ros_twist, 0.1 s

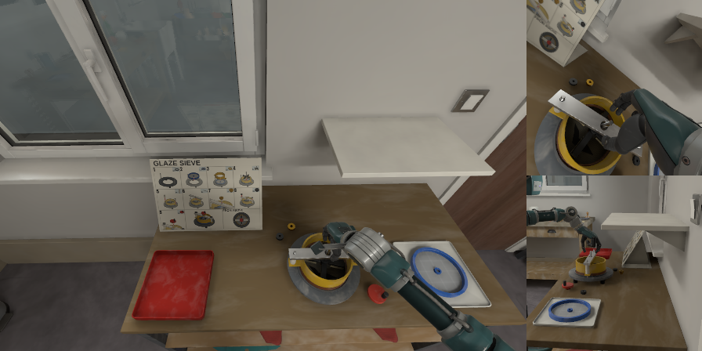R 463 -231 164, 0 0 -100, 100 -2 0, 50, tips 15 14 124, 24 79 125, 6 79 125, -10 40 66, -22 39 59. Base. Camera 133 -8 821, 71 -3 -71, -4 -100 0

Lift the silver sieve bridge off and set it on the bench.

twist: {linear: {x: 0.002, y: 0.010, z: -0.076}, angular: {x: 0.00, y: 0.00, z: 0.00}}
gripper: {position: 0.044}
thumb: {thumb_x: -0.001, thumb_y: 0.049, thumb_z: 0.000}
index: {index_x: 0.001, index_y: -0.046, index_z: 0.000}
middle: {middle_x: 0.000, middle_y: -0.048, middle_z: 0.000}
ring: {ring_x: 0.000, ring_y: 0.000, ring_z: 0.000}
little: {little_x: 0.000, little_y: 0.000, little_z: 0.000}
cmd_vel: {linear: {x: 0.000, y: 0.000}, angular: {z: 0.00}}
